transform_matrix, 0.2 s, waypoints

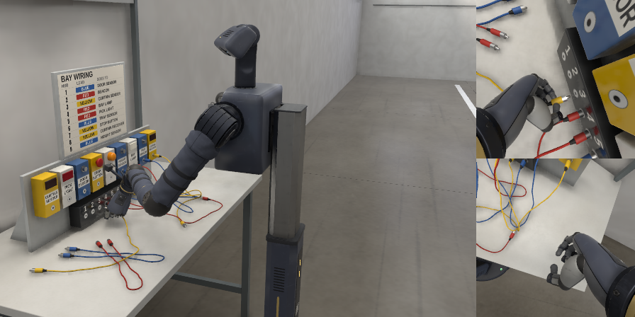R 312 -490 208, -50 21 -84, 84 -12 -53, 10, tips 18 29 107, 17 65 108, 6 43 75, -10 40 66, -22 39 60. L 602 3 34, 55 -51 -66, -6 -81 58, 2, tips 18 -35 106, 18 -58 107, 7 -45 63, -11 -43 55, -22 -42 50. Base. Camera -420 1534 803, 29 -91 -29, -95 -31 2
right matrix: 0.212 0.840 -0.499 0.312 0.970 -0.120 0.211 -0.490 0.117 -0.529 -0.841 0.208; gripper: 0.010; thumb: 0.018 0.029 0.107; index: 0.017 0.065 0.108; middle: 0.006 0.043 0.075; ring: -0.010 0.040 0.066; little: -0.022 0.039 0.060
left matrix: 0.834 -0.064 0.548 0.602 0.275 -0.814 -0.512 0.003 0.479 0.578 -0.661 0.034; gripper: 0.002; thumb: 0.018 -0.035 0.106; index: 0.018 -0.058 0.107; middle: 0.007 -0.045 0.063; ring: -0.011 -0.043 0.055; little: -0.022 -0.042 0.050
base: 0.000 0.000 0.000

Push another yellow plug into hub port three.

right matrix: 0.215 0.839 -0.500 0.312 0.969 -0.121 0.213 -0.489 0.118 -0.530 -0.840 0.208; gripper: 0.011; thumb: 0.018 0.028 0.107; index: 0.017 0.066 0.108; middle: 0.006 0.044 0.075; little: -0.021 0.039 0.060
left matrix: 0.834 -0.074 0.546 0.606 0.265 -0.816 -0.514 0.004 0.484 0.574 -0.661 0.032; gripper: 0.000; thumb: 0.021 -0.049 0.099; index: 0.021 -0.045 0.100; middle: 0.007 -0.045 0.062; ring: -0.010 -0.043 0.056; little: -0.022 -0.043 0.050
